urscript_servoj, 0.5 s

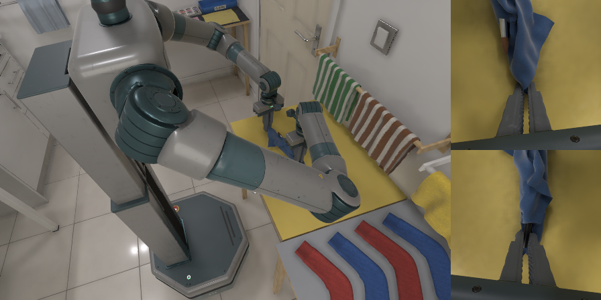R joints 53 22 -83 96 56 -86 -21, 529 -60 797, 0 0 -100, 100 6 0, 9. L joints 52 37 -87 105 55 -79 -11, 494 175 773, 0 0 -100, -99 -15 0, 8. Torso joints 825. Base. Camera 132 -585 1641, 12 63 -77, 95 -30 -9
servoj([0.9312, 0.3876, -1.4486, 1.6715, 0.9712, -1.5031, -0.3658]) # right
rq_move(238) # right
servoj([0.9029, 0.6493, -1.5188, 1.8272, 0.9581, -1.3710, -0.1954]) # left
rq_move(240) # left
set_torso([0.825])
set_base([0.000, 0.000, 0.0000])

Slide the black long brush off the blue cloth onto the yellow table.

servoj([0.9307, 0.4104, -1.4460, 1.6823, 0.9745, -1.4987, -0.3768]) # right
rq_move(242) # right
rq_move(239) # left
set_base([0.000, 0.000, 0.0002])
